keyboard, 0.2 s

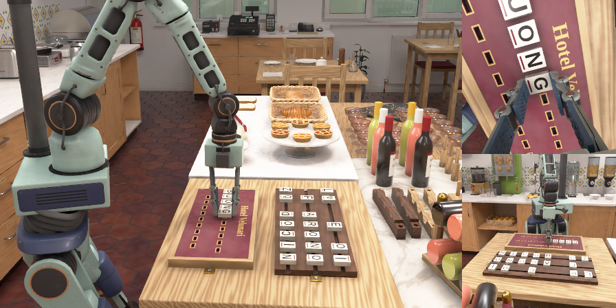R -23 588 1277, 0 100 -1, 100 0 -9, 35. Base. Camera 629, 0 33 95, 100 1 0

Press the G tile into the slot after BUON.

> f8 x9
